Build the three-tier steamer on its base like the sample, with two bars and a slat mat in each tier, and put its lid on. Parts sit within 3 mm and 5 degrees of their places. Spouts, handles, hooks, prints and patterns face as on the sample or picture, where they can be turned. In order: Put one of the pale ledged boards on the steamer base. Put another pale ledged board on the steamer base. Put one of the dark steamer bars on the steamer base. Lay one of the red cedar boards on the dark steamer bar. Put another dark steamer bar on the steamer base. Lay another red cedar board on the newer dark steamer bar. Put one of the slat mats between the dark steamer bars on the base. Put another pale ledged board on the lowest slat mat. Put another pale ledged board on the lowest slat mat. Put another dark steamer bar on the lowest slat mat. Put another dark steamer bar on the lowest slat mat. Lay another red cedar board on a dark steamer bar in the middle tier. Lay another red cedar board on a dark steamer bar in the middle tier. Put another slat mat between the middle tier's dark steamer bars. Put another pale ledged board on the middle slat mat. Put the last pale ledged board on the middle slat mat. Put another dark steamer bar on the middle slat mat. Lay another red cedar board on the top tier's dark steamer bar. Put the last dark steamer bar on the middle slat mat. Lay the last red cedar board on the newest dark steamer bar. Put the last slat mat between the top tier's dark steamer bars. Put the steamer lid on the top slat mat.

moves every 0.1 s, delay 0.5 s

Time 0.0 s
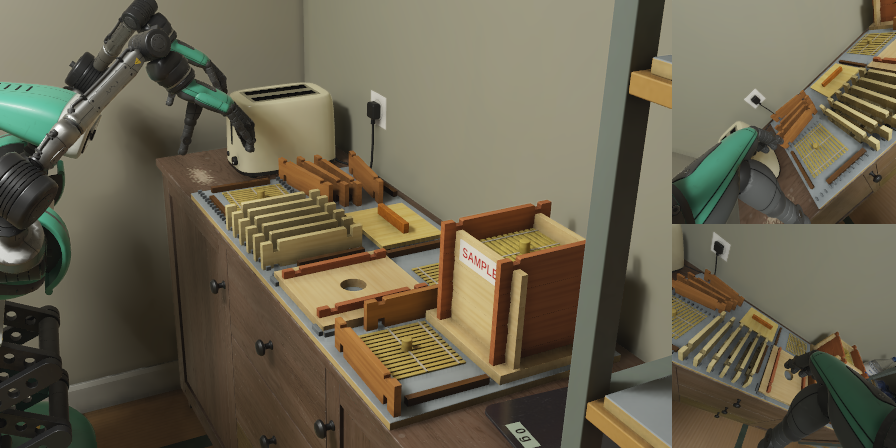C524 R443641646500600500596500529096t515488623i521606624m504606625r487607622l472604602e372639584 L420648742500600500404500471096t515512623i521394624m504394625r487393622l472396602e350648788

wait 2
Li501500500r500511501l500502501
Li502500500m501500500r500542494l502524507
Lm502500500r502564467l506554496
Li502500500r503553447l507562468
Lr502525452l504540454
Ll502514464
Lr500500493
Lr500500498l501500497
Ll501500498
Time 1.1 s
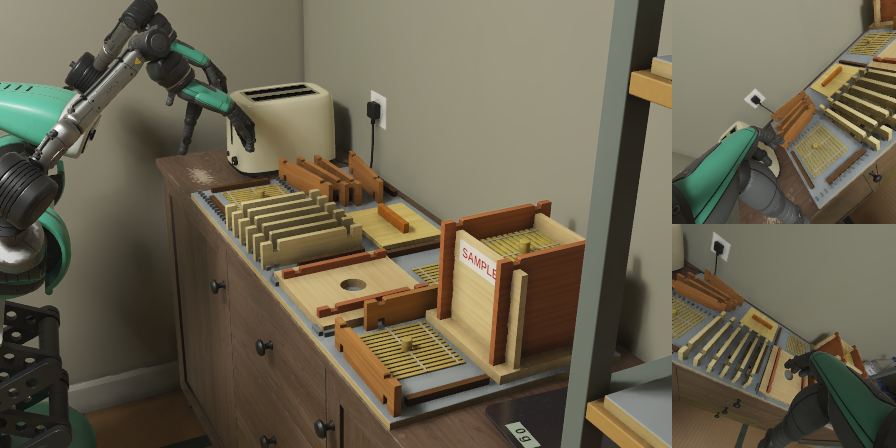C524 R443641646500600500596500529096t515488623i521606624m504606625r487607622l472604602e372639584 L420648742500600500404500471096t515512623i523395624m505394625r488435615l474421609e350648788

Ri501500500r500489501l500498501 Lr500500499l501500498
Ri502500500m501500500r500458494l502476507
Rm502500500r502436467l506446496 Ll500500498
Rm502500500r503447447l507438468
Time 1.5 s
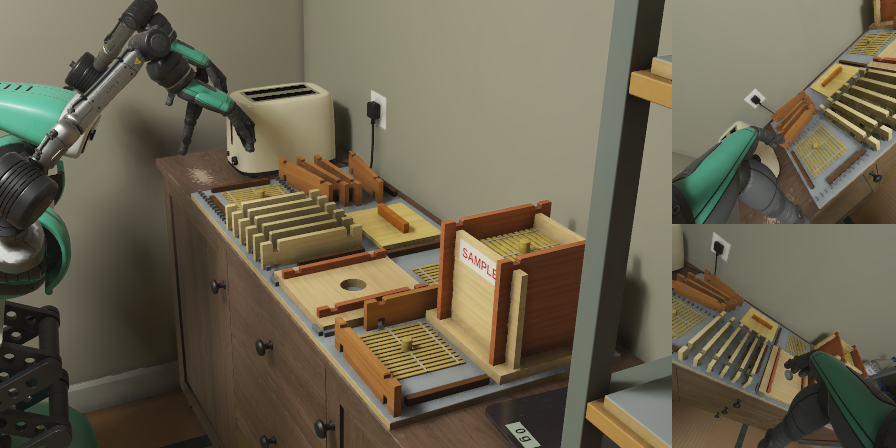C524 R443641646500600500596500529096t515488623i521606624m504606625r487607622l472604602e372639584 L420648742500600500404500471096t515512623i524395624m506394625r490460567l478462564e350648788

Ri501500500r502475452l504460454
Ll500499499
Rl501500485
Rr500500498l501500497
R498495500r500500499l501500498 L498495499e505502500
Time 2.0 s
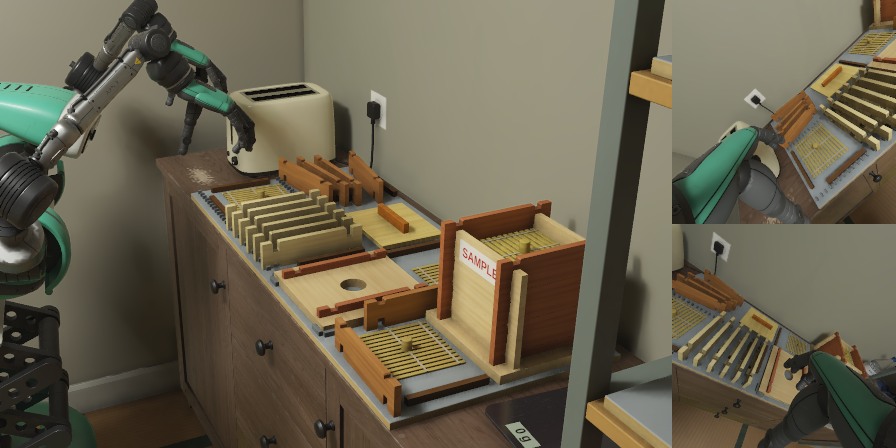C524 R443641646500600500596500529096t515488623i523605624m505606625r488565615l474579609e372639584 L420648742500600500404500471096t515512623i524395624m506394625r490460566l479462562e350648788

R496486499500500499500e494487499 L496486499500500499500e513502498
R495476498l500500498e490475499 L496476499e516497495
R496471498500500499500l500500498e489468500 L496471499501500499500e515492492
R498471500e491466502 L498471499e513489490
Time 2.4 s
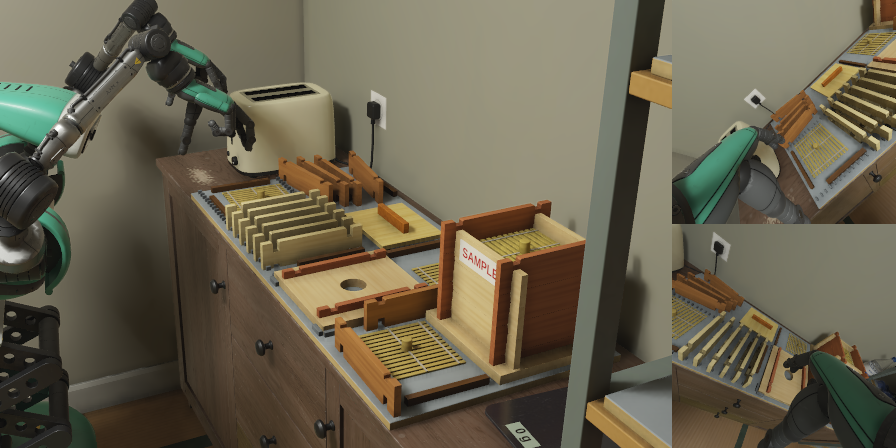C524 R443641646500600500596500529096t515488623i524605624m506606625r490540567l478539564e372639584 L420648742500600500404500471096t515512623i524395624m506394625r490460566l478461560e350648788

R500477501e493470501 L501477500e508488492
R502482501e494473500 L503482501e503487494
R503485500e496475499 L503485501500500501500e500486496
R504489501500500501500e497476498 L503489501e498487498
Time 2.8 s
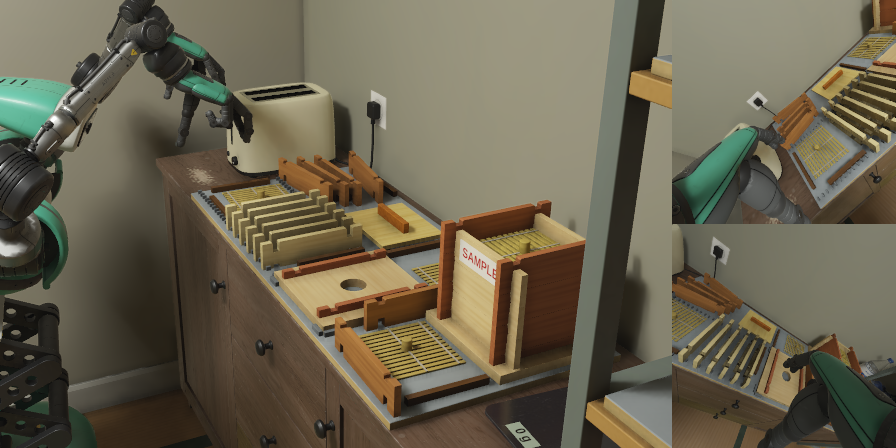C524 R442636645501600500596499529096t515488623i524605624m506606625r490540567l479539562e370634584 L420643742501600500404501471096t515512623i524395624m506394625r490460566l478461560e354648787

R504496501e499483498 L503497501499500501500e498493500
R503502501 L503502501
hold
hold
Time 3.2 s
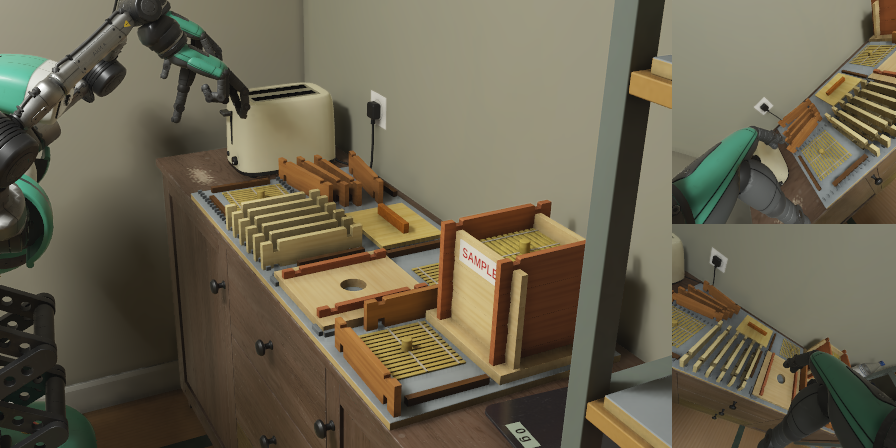C524 R441625645502600500596498529096t515488623i524605624m506606625r490540566l478539560e367620585 L419632742501600501404502471096t515512623i524395624m506394625r490460566l478461560e358642783

hold
hold
B501497501
B505491502
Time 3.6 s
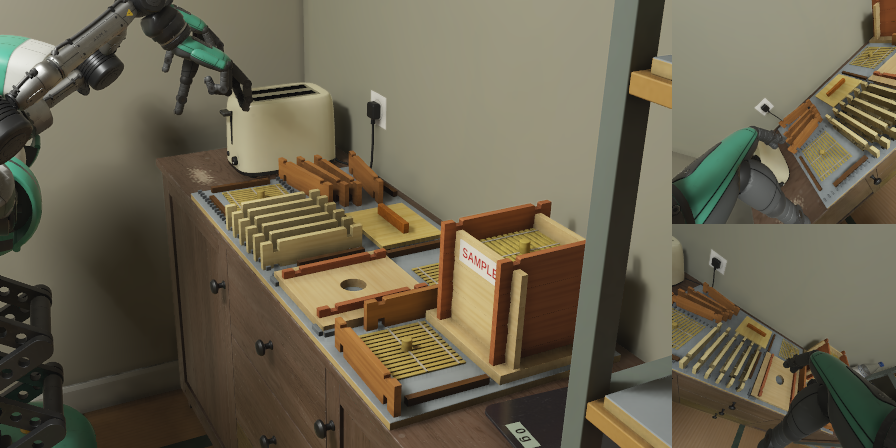C524 R442623645500600500596500529096t515488623i524605624m506606625r490540566l478539560e366613584 L420630742500600500404500471096t515512623i524395624m506394625r490460566l478461560e357639783

B510484503
B514476505
B518469506
B522462508
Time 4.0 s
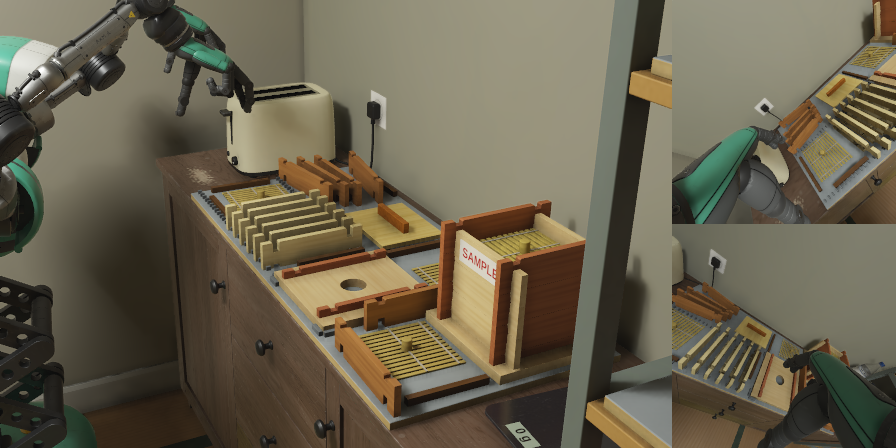C524 R443623646501600500596499529096t515488623i524605624m506606625r490540566l478539560e366613584 L421630742500600500404500471096t515512623i524395624m506394625r490460566l478461560e357639783

L500499498 B526457509
B529452510
B531448511
B534443512
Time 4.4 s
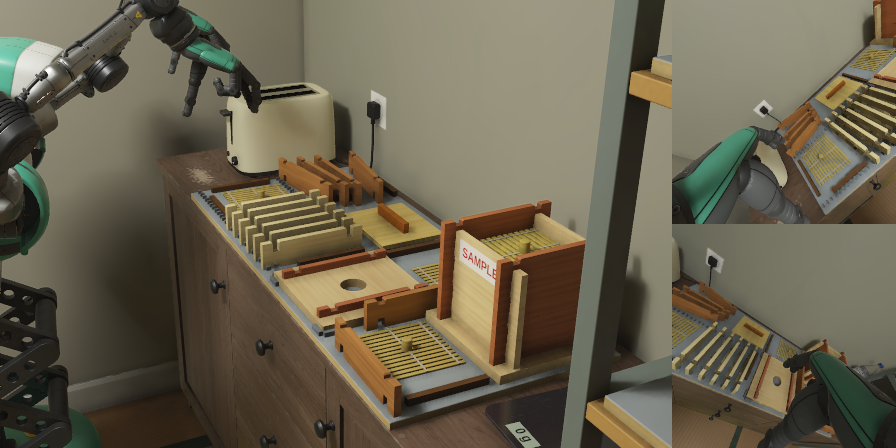C524 R448623643501600500596499529096t515488623i524605624m506606625r490540566l478539560e372613580 L425630739500600500404500470096t515512623i524395624m506394625r490460566l478461560e361639779

B536440513
B537439513
B537438513
B537437513
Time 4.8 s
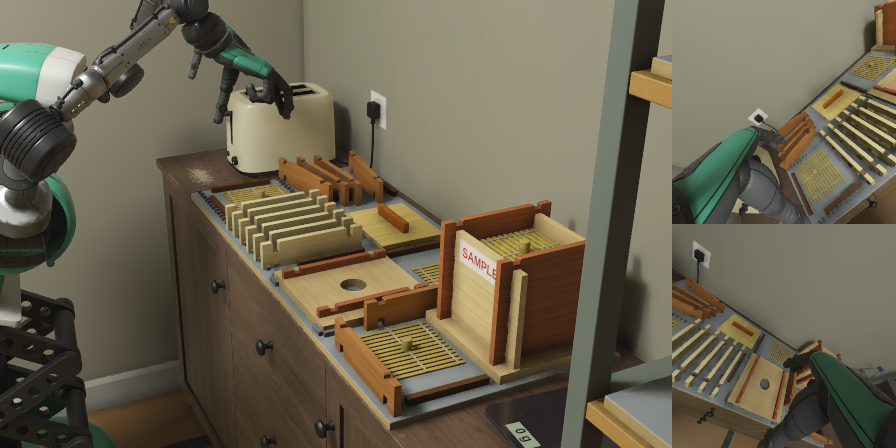C524 R464623632501600500595499532096t515488623i524605624m506606625r490540566l478539560e390613568 L438630728500600500405500468096t515512623i524395624m506394625r490460566l478461560e374639766

B537438513
B536440512
B534443512
B532446511
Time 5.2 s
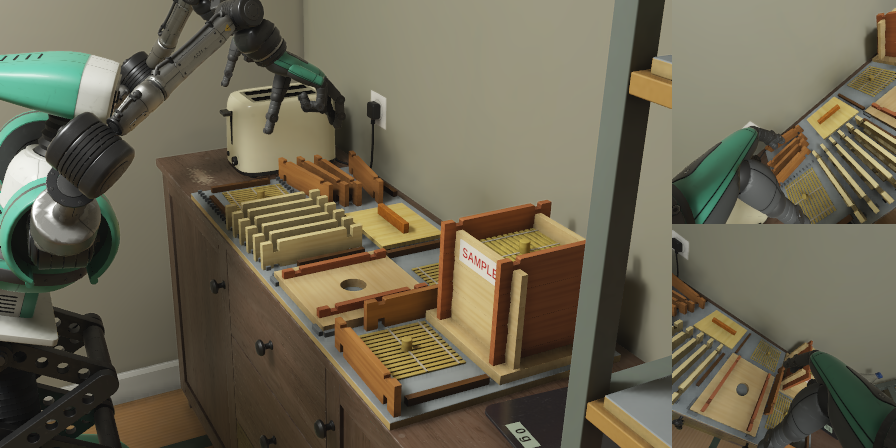C524 R487623619501600500594499535096t515488623i524605624m506606625r490540566l478539560e415613552 L458630714500600500406500465096t515512623i524395624m506394625r490460566l478461560e392639750

B529450510
B526455509
B523461508
B520468507
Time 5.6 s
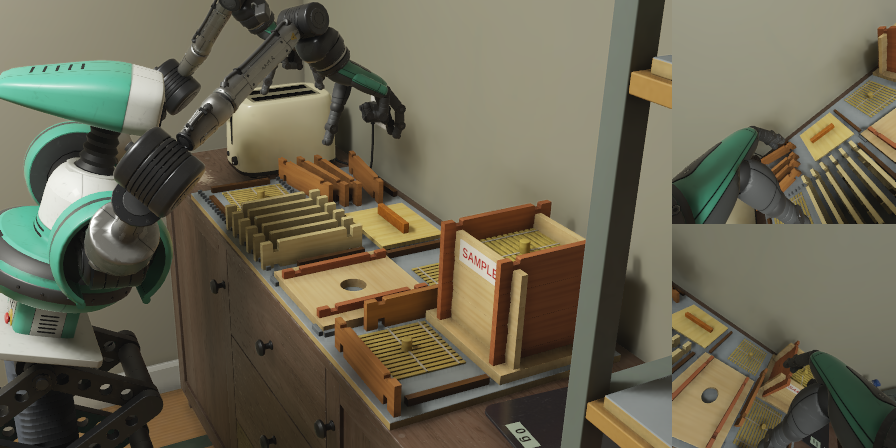C524 R511623605501600500592499539096t515488623i524605624m506606625r490540566l478539560e442613536 L479630699500600500408500461096t515512623i524395624m506394625r490460566l478461560e411639733

L498499502500500500500 B515475506
B511482504
L497499501 B506489502
hold
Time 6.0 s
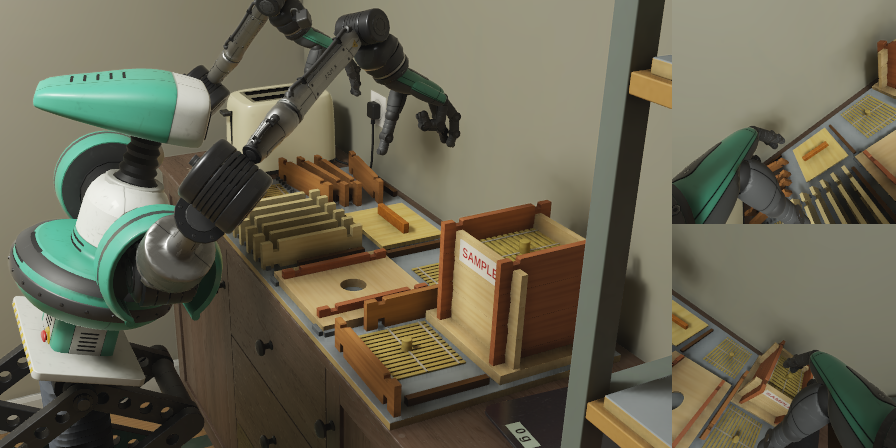C524 R532623595500600500591499542096t515488623i524605624m506606625r490540566l478539560e464613524 L496630688500600500409500458096t515512623i524395624m506394625r490460566l478461560e428639720

hold
hold
hold
hold
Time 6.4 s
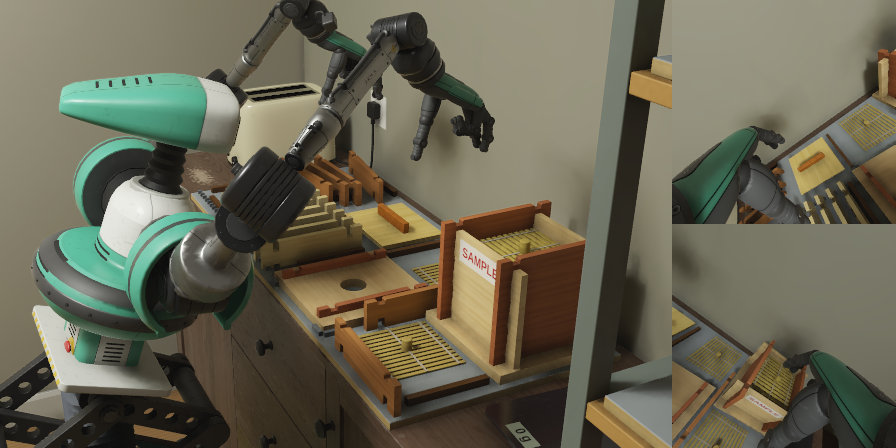C524 R543623591500600500590500543096t515488623i524605624m506606625r490540566l478539560e477613518 L506630683500600500410500457096t515512623i524395624m506394625r490460566l478461560e437639713

hold
hold
hold
hold
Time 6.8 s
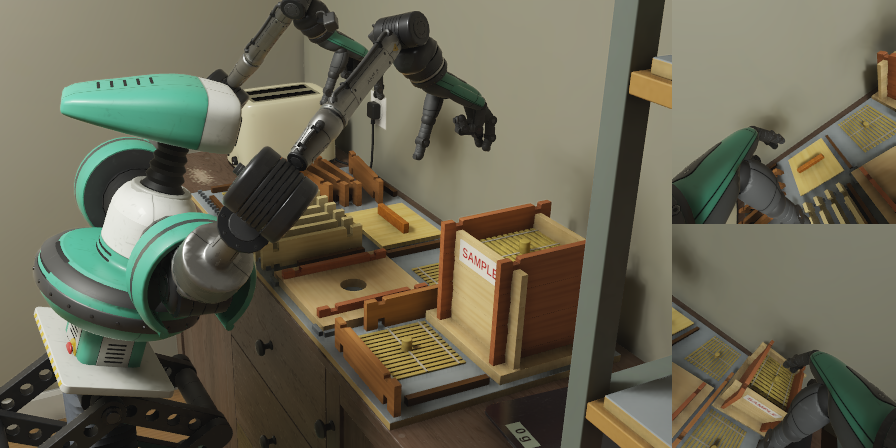C524 R543623590501600500590499543096t515488623i524605624m506606625r490540566l478539560e478613518 L506630682500600500410500457096t515512623i524395624m506394625r490460566l478461560e437639712

R501502502501498500500
R504507507504493499500e501504495
R506513512508488497500e500508491
R507516517512484496500e500511487
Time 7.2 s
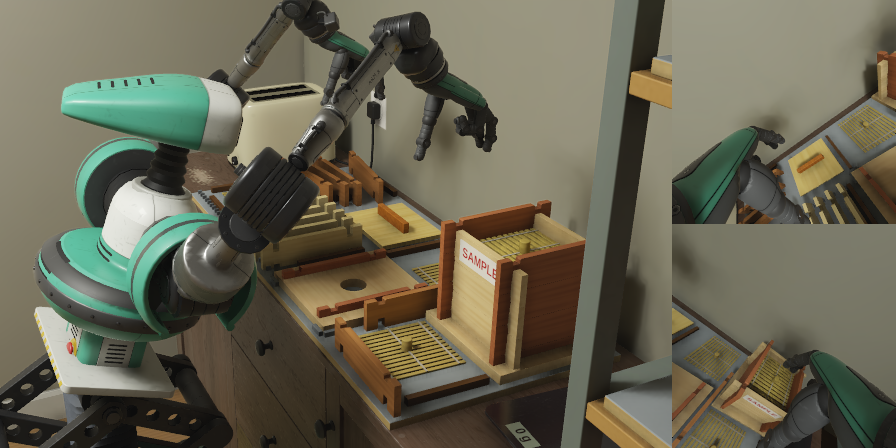C524 R544623590501600500590499543096t515488623i524605624m506606625r490540566l478539560e478613518 L506630682500600500410500457096t515512623i524395624m506394625r490460566l478461560e437639712

R508519521515482494500e502515485
R507518523519482493500e502517483
R506517523521484492500e502520483
R505512521521487491500e502520484
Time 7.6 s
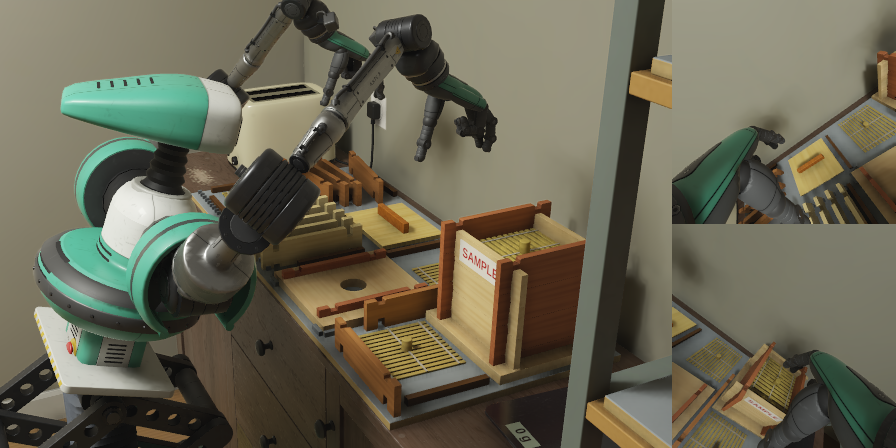C524 R544624592501600502588498547096t515488623i524605624m506606625r490540566l478539560e478614517 L506630682500600500410500457096t515512623i524395624m506394625r490460566l478461560e437639712

R504509518520491492500e502518486
R503506513518494493500e502515488
R502504508513497495500e501512491
R501502504507499497500e501507495
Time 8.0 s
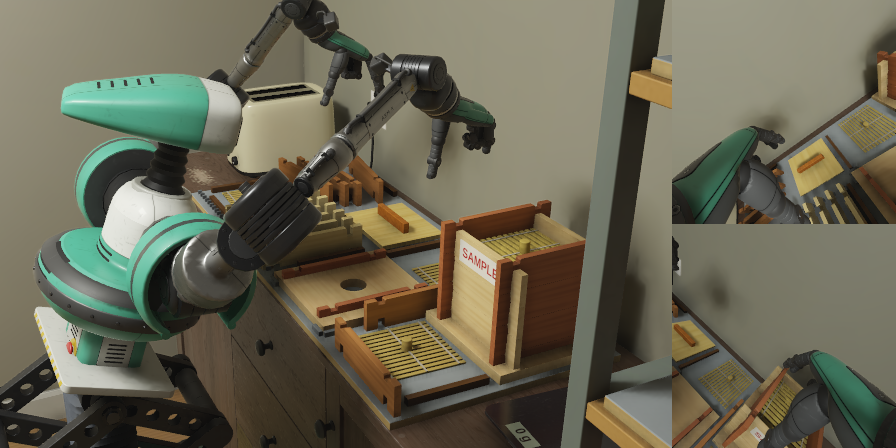C524 R548631601506597523573480565096t515488623i524605624m506606625r490540566l478539560e478620511 L506630682500600500410500457096t515512623i524395624m506394625r490460566l478461560e437639712

Re500503498
R500499500501500500500
hold
hold
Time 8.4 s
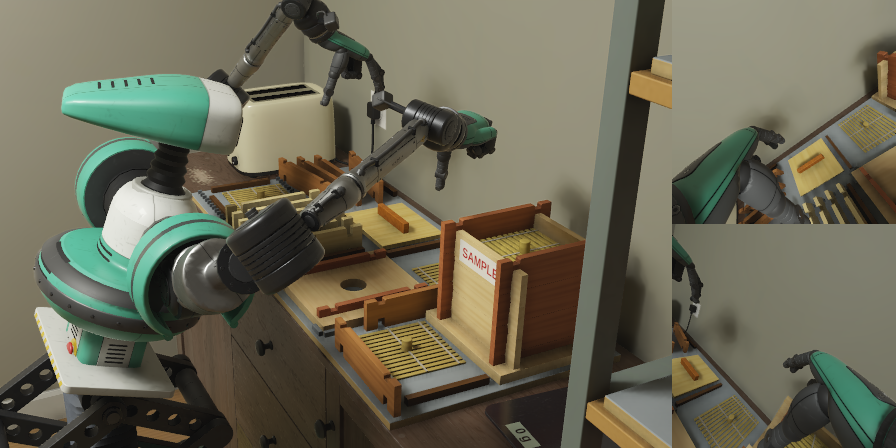C524 R550635609511586550560454566096t515488623i524605624m506606625r490540566l478539560e479627506 L506630682500600500410500457096t515512623i524395624m506394625r490460566l478461560e437639712

hold
R500500500
Le496496501
Le487488503
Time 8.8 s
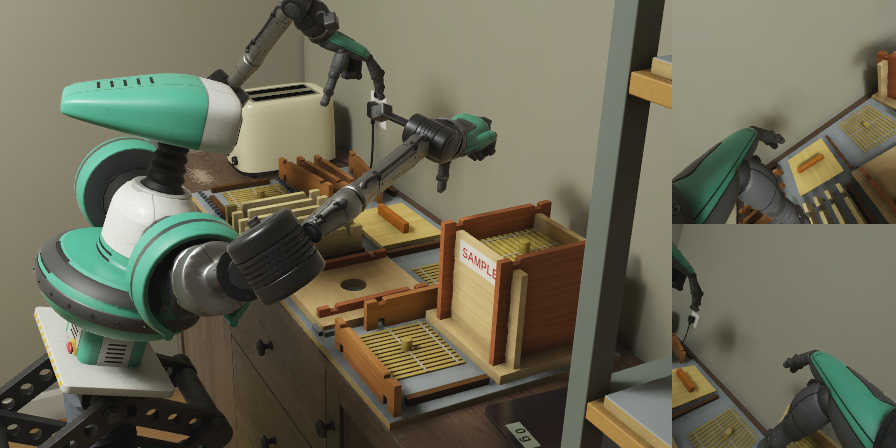C524 R550636611512582556558448563096t515488623i524605624m506606625r490540566l478539560e480629504 L506630682500600500410500457096t515512623i524395624m506394625r490460566l478461560e437639712

Le481481503
Le479480502
Le480480500
Le481482499
Le481482498
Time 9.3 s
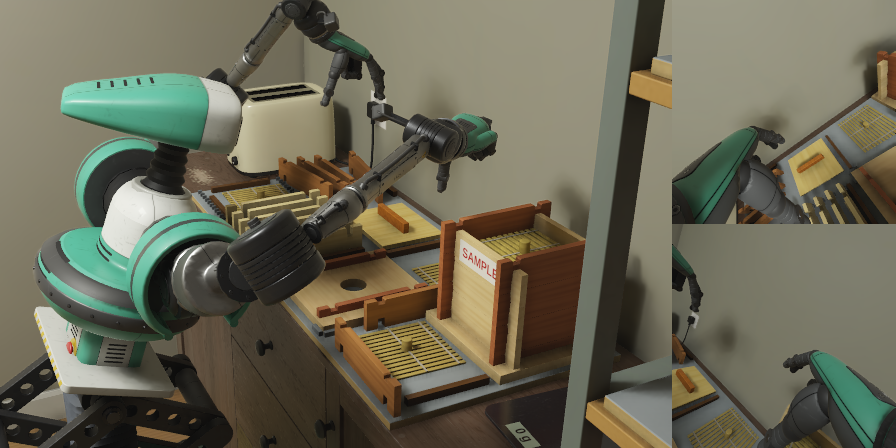C524 R550636611512582556558448563096t515488623i524605624m506606625r490540566l478539560e480629504 L506630682500600500410500457096t515512623i524395624m506394625r490460566l478461560e437639712

Le486487498
hold
hold
hold
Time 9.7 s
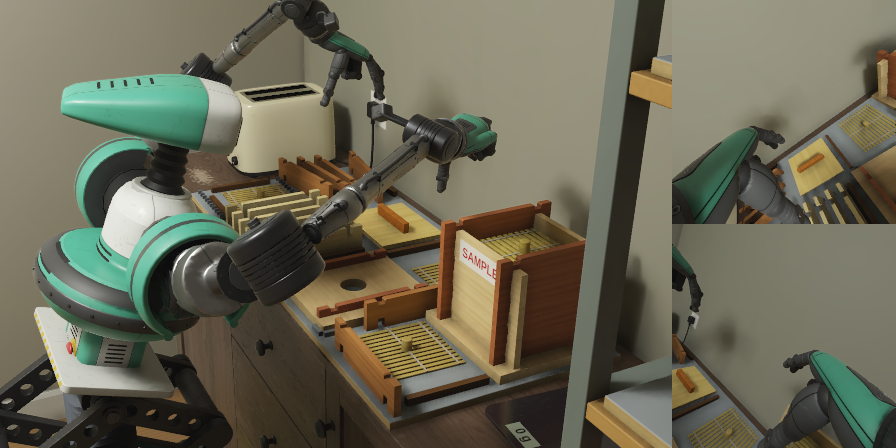C524 R550636611512582556558448563096t515488623i524605624m506606625r490540566l478539560e480629504 L506630682500600500410500457096t515512623i524395624m506394625r490460566l478461560e429631713

hold
R498492499498499500500t500502500i500496501m500498500 L498498498500502500500t500498500i500504501m500502500
R497484498496498501500t500507501i500490501m500493500 L495499497500504500500t500493501i500510501m500507500
R494479494490498502500t500511501i500486501m500488500 L493507495501509501500t500489501i500514501m500512500
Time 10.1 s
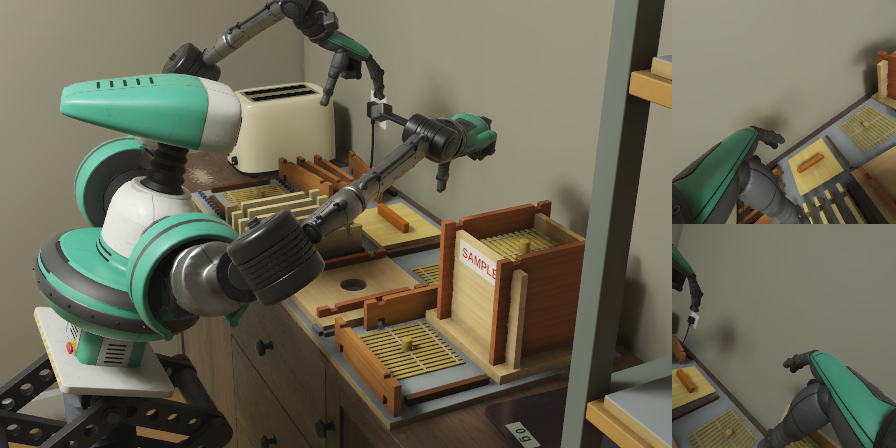C524 R550636611512582556558448563096t515488623i524605624m506606625r490540566l478539560e480629504 L506630682500600500410500457096t515512623i524395624m506394625r490460566l478461560e423625712

R490477490485497503500t500515501i500488500m500488500 L491517494501515501500t500485501i500512500m500512500
R487476486482496504500t500512500i500489500m500488500e499482515 L490523493501518501500t500487500i500511500m500512500
R485477485482495504500t500512500i500489500m500488500 L490525494502519502500t500488500i500511500m500512500
R485479483481495503500t500513500i500488500m500488500 L491525493502519502500t500487500i500512500m500512500
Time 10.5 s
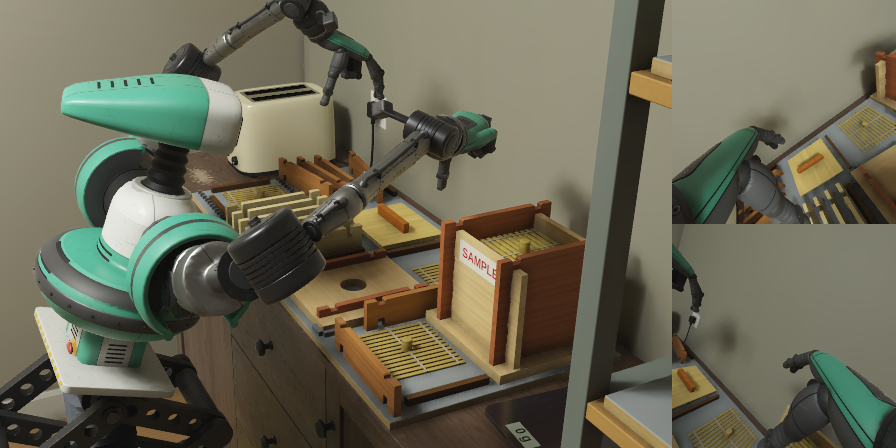C524 R550634610512583555558450564096t515489623i524603625m506605625r490540566l478539560e480628505 L506630682500600500409500459096t515511623i524397625m506395625r490460566l478461560e423625712

R484481483481495502500t500513500i500489500m500488500e500485517 L491525493502519501500t500486500i500511500m500512500
R483483483482495502500t500511500i500488500m500488500e503490514 L491525493501519501500t500489500i500512500m500512500e489515511
R484488483483496502500t500510500i500495500m500489500e504492512 L491525493501519501500t500491500i500505500m500511500
R489496488487497501500t500502500i500495500m500495500e501494508 L491525493502519501500t500498500i500505500m500505500
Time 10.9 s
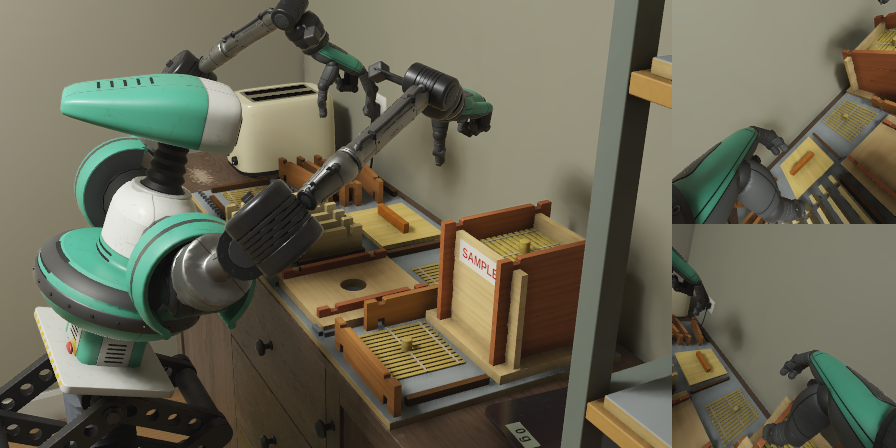C524 R545625605505593536556467576069t515505624i524587626m506591625r490540566l478539560e479621510 L502637679499600502402499479069t515495624i524413626m506410625r490460566l478461560e421630717

R494505494491498501500t500502500m500496500 L491526493502519501500t500498500m500504500
R498505498 L492525494502518501500m500501500
R500502499t500508499i500495499m500495499r500500498l501500498 L492525494502518500500t500493499i499505499m500505499r500500498l500500498
Rt500501500i500499500m500499500r500500499l501500499 L491525494502519500500t500499500i500501500m500501500r500499500l501500500
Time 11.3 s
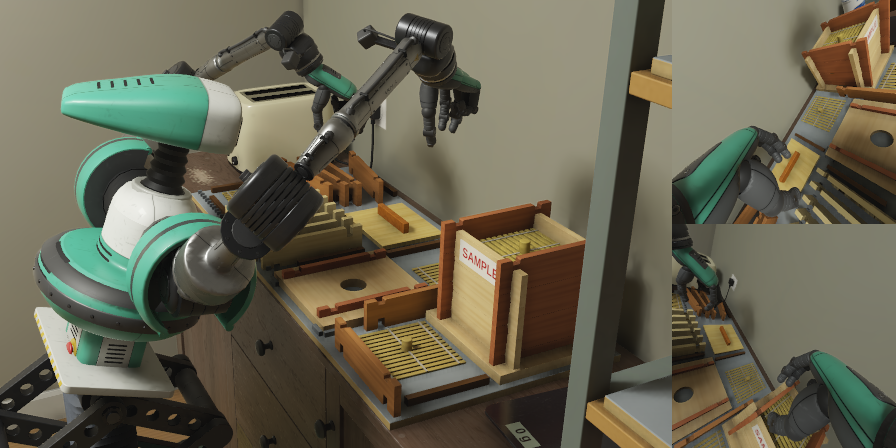C524 R538618597501599511551490585040t515519624i524573626m506575625r490540566l478539560e479616516 L499648676498600506400497506040t515481624i524427626m506425625r490460566l478461560e417637722

Rt500501500i500501500 L490525493502519500500t500499500i500499500
Rr500500501 L491525493502519500500r500500501
L491526494502519500500
L491526494502519500500e493510503
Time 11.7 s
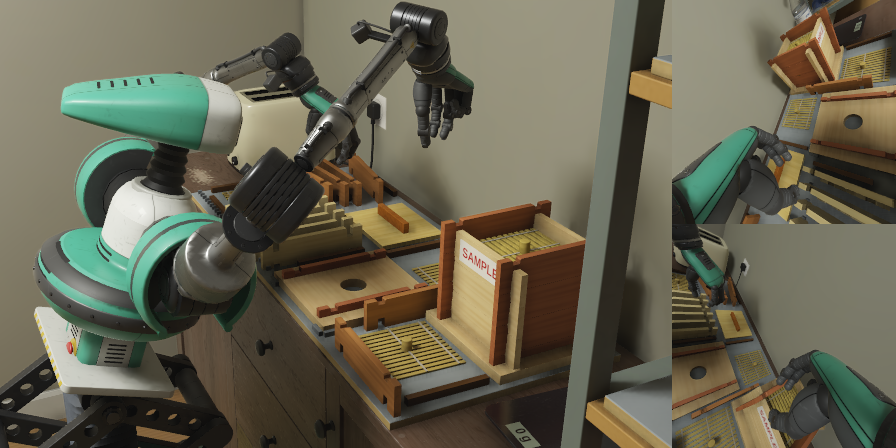C524 R536619594500600500549500587033t515522624i524570626m506570625r490540566l478539560e479614518 L495659674499600510406496533033t515478624i524430626m506430625r490460566l478461560e413644725

L491526494502518500500
L491526494502518499500
L492526495502519499500
L493525495502518499500
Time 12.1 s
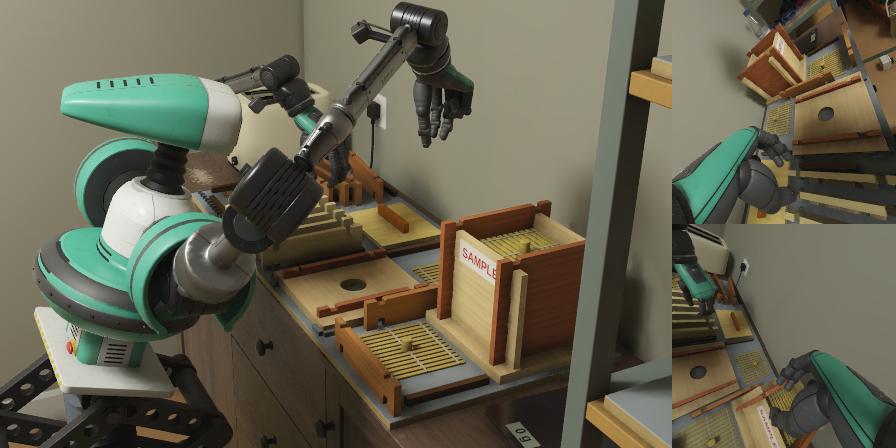C524 R536619594500600500549500587030t515524624i524570625m506569625r490540566l479539559e479614518 L491669671502599513418494557031t515476624i524430625m506431625r490460566l479461560e410650727

L493523495501516500500
L495518497501512500500
L498513499501508499500
L499507500500504499500
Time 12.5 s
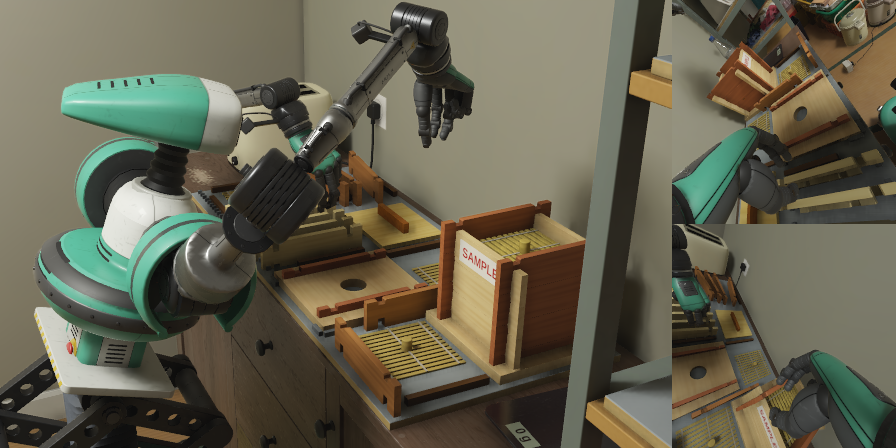C524 R536619594500600500549500587031t515524624i524570625m506569625r490540566l479539559e479614518 L488681669507599515437493577031t515476624i524430625m506431625r490460566l479461560e407655729

hold
hold
hold
hold
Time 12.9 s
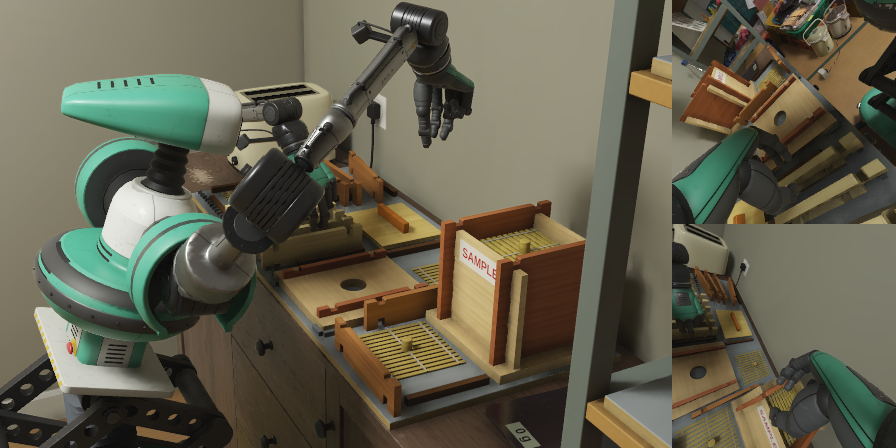C524 R536619594500600500549500587031t515524624i524570625m506569625r490540566l479539559e479614518 L486689667511598515454491588031t515476624i524430625m506431625r490460566l479461560e406659730

L501508500501500500500t500497500i500503500m500503500
L501515500t500495500i500505500m500505500
L501518500i500505500
L500516500t500496500i500506500m501505500e497501500
L500510500t500496500i500506500m501505500
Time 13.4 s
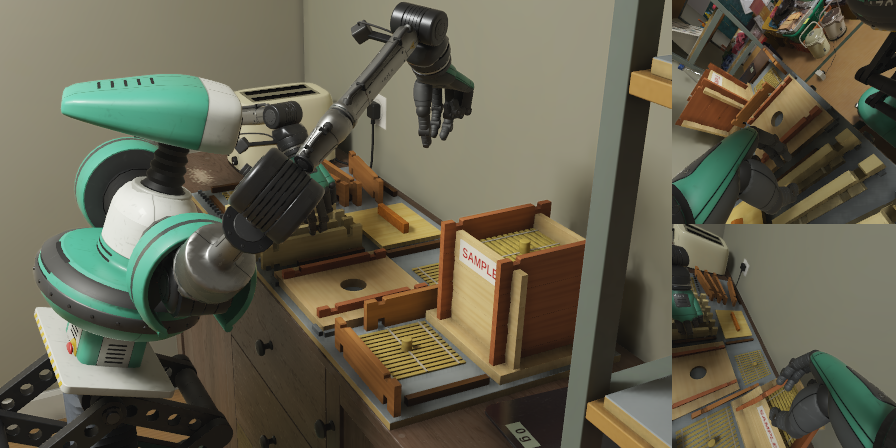C524 R536619594500600500549500587031t515524624i524570625m506569625r490540566l479539559e479614518 L485691667512598515456492589031t515476624i524430625m506431625r490460566l479461560e406660730

Lt500496500i500506500m500505500
Lt500496500i500506500m500505500
Lt500496500i500506500m500505500
Lt500496500i500506500m500505500
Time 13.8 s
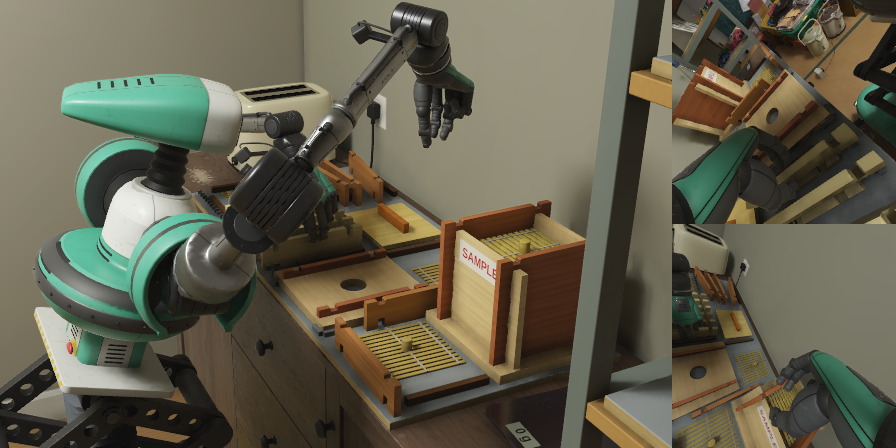C524 R536619594500600500549500587031t515524624i524570625m506569625r490540566l479539559e479614518 L486697667512598516456491589022t515472624i524435626m506435625r490460566l479461560e406662730

Lt500499499i500502499m500501499
L499500500t500493499i498504498m499506497
Lt502485495i498504498
hold
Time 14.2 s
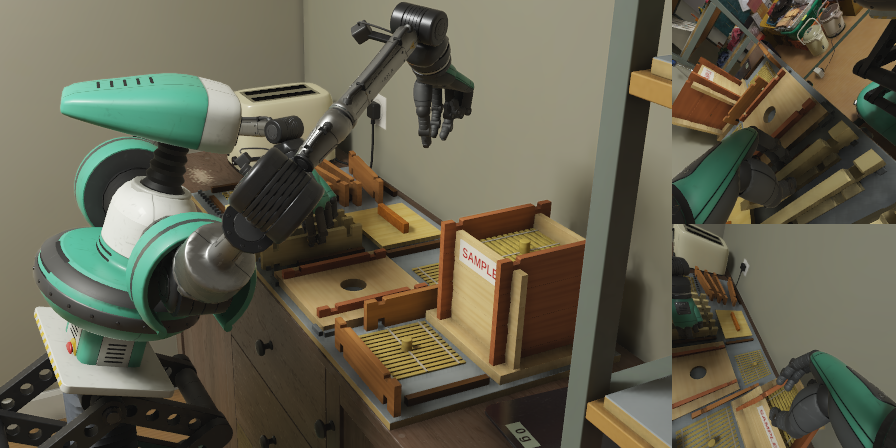C524 R536619594500600500549500587031t515524624i524570625m506569625r490540566l479539559e479614518 L486698667512598516456491589011t515467624i524441626m506441626r490460566l479461560e405662730

Lt502486495
Lt501488496i499505499m499506498
Li499506499
hold
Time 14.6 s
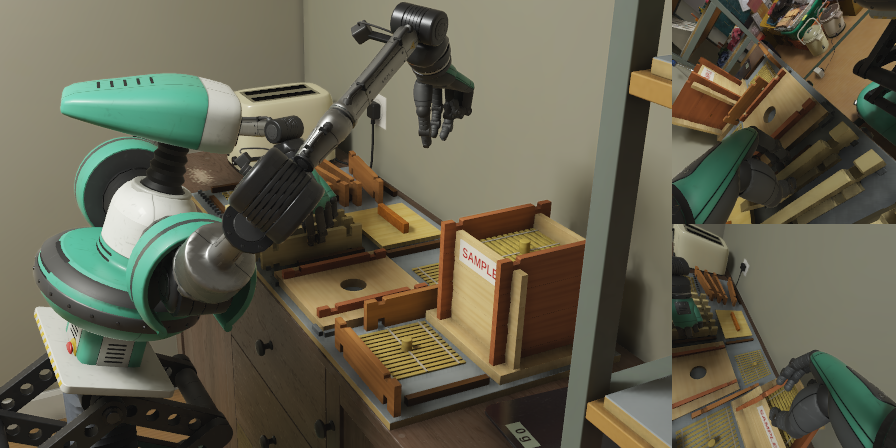C524 R536619594500600500549500587031t515524624i524570625m506569625r490540566l479539559e479614518 L486698667512598516456491589009t515467625i523443626m506443625r490460566l479461560e405662730

hold
hold
hold
L500490500
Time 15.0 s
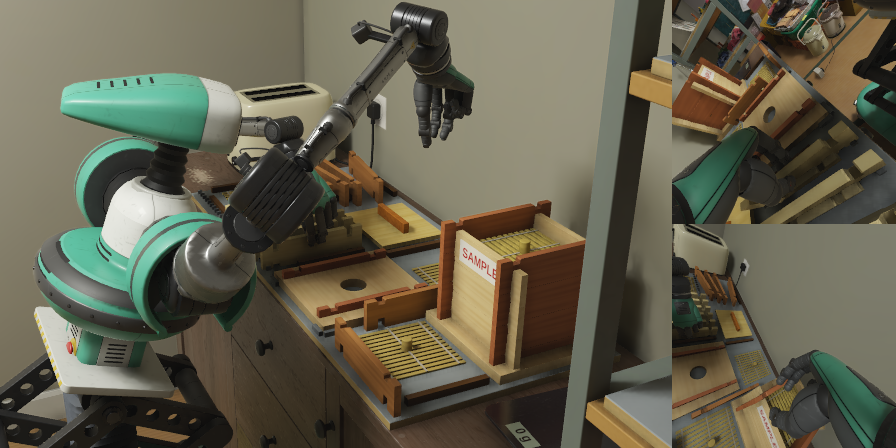C524 R536619594500600500549500587031t515524624i524570625m506569625r490540566l479539559e479614518 L486698667512598516456491589008t515465624i523442626m505442626r490460566l479461560e405662730

L500479500
L500470497500503500500
L499466494500507500500
L499473489500513500500
L500483485500517500500
L501491482499519500500
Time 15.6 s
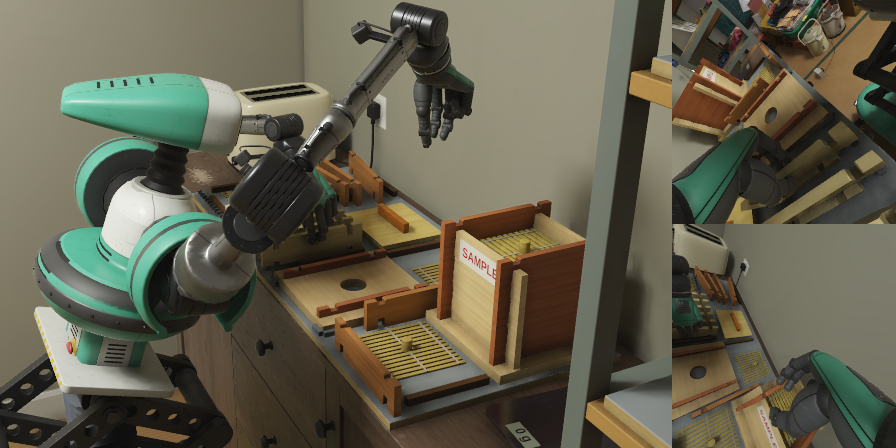C524 R536619594500600500549500587031t515524624i524570625m506569625r490540566l479539559e479614518 L486696667512598515456491589008t515465624i523443627m505442626r490460566l479461560e405662730

L501494481499520500500e520496495
L500495481499520500500e521497494
L500496481499519500500e523498492
L500497480499519500500
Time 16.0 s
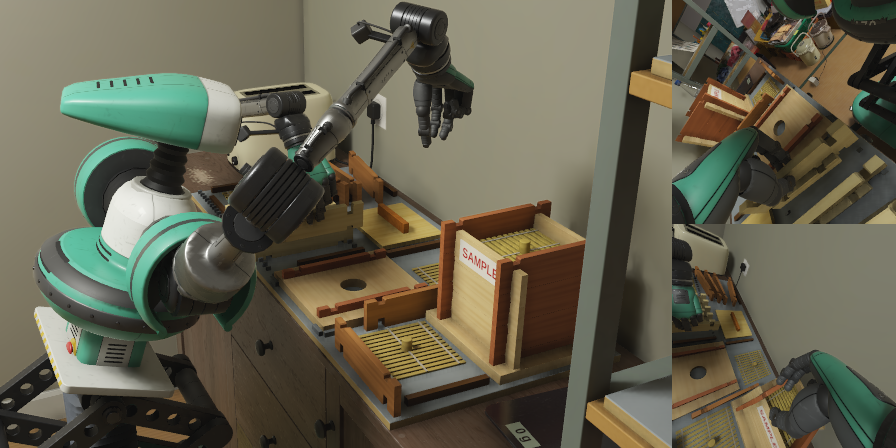C524 R536619594500600500549500587031t515524624i524570625m506569625r490540566l479539559e479614518 L486684664514598514468491594008t515465624i523442627m505443626r490460566l479461560e409658729

L500497480499520500500
L501497480499519500500
L501497480500519501500
L501497480500519501500
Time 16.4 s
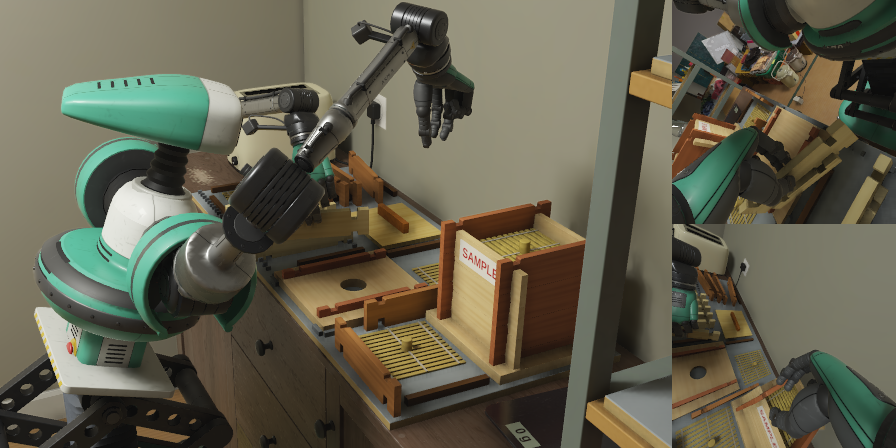C524 R536619594500600500549500587031t515524624i524570625m506569625r490540566l479539559e479614518 L486682656517598508496492600008t515465624i523442627m505443626r490460566l479461560e418657727

L500497480499520500500
L500497480499520500500e523498485
L501497480499519500500
L501497481500519500500
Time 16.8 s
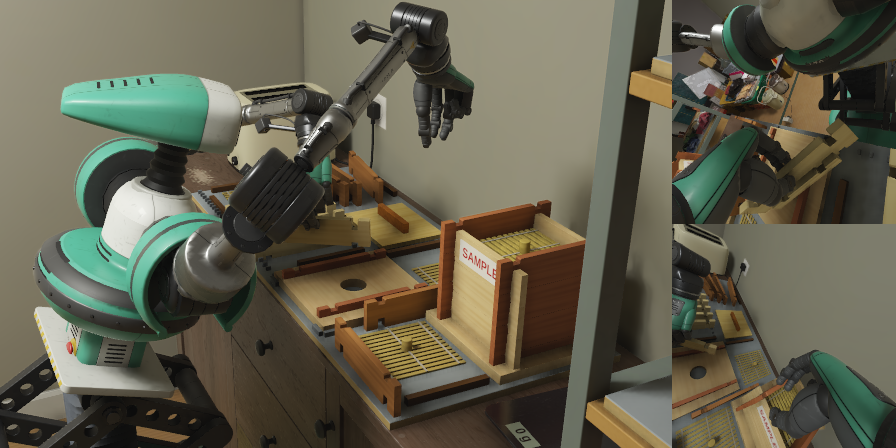C524 R536619594500600500549500587031t515524624i524570625m506569625r490540566l479539559e479614518 L487681647519598502524494597008t515465624i523442627m505443626r490460566l479461560e428658723

L501497480500519500500
L501497480499519501500
L501498480499519501500e521499478
L501501480500520500500e520496476
